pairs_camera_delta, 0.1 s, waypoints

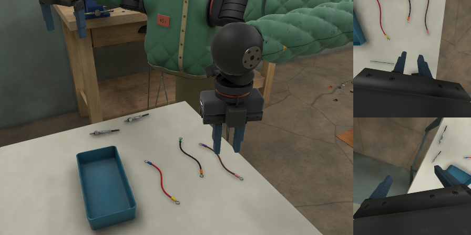R -306 -243 888, 0 83 55, 87 28 -41, 110. L 102 58 656, 0 83 55, 99 -7 9, 30. Camera 553, 0 -84 -55

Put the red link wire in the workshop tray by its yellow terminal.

R: position x=+0 y=+0 z=+0 rotation rx=-0.1 ry=+0.0 rz=+0.0 | L: position x=-41 y=+21 z=+10 rotation rx=-0.4 ry=-11.6 rz=-7.0
